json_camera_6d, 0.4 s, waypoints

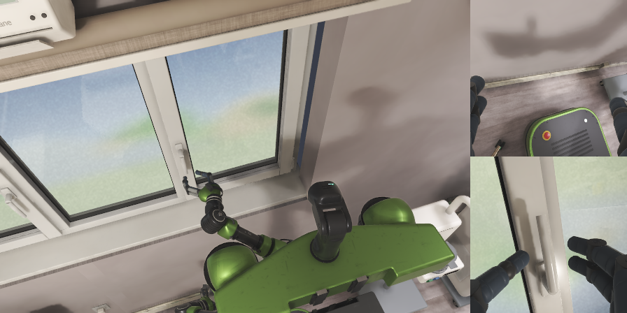R -171 83 1461, -66 -50 57, -75 51 -42, 40, tips 0 -29 145, 12 28 146, -12 28 146. L -81 634 1712, 28 -8 96, 95 -13 -29, 126, tips 0 75 145, 12 -74 147, -12 -74 147. Camera 2551, -5 -60 -80
{"right": {"position": [-0.171, 0.083, 1.461], "rotation": [0.084, 0.700, 0.709, -0.748, 0.515, -0.419], "gripper": 0.040, "thumb": [0.000, -0.029, 0.145], "index": [0.012, 0.028, 0.146], "middle": [-0.012, 0.028, 0.146]}, "left": {"position": [-0.081, 0.634, 1.712], "rotation": [-0.151, -0.988, -0.038, 0.948, -0.134, -0.288], "gripper": 0.126, "thumb": [0.000, 0.075, 0.145], "index": [0.012, -0.074, 0.147], "middle": [-0.012, -0.074, 0.147]}}

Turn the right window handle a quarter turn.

{"right": {"position": [-0.195, 0.055, 1.484], "rotation": [0.084, 0.700, 0.709, -0.748, 0.514, -0.419], "gripper": 0.027, "thumb": [0.000, -0.022, 0.145], "index": [0.012, 0.021, 0.146], "middle": [-0.012, 0.021, 0.146]}, "left": {"position": [-0.081, 0.634, 1.712], "rotation": [-0.150, -0.988, -0.039, 0.949, -0.133, -0.287], "gripper": 0.126, "thumb": [0.000, 0.075, 0.145], "index": [0.012, -0.074, 0.147], "middle": [-0.012, -0.074, 0.147]}}
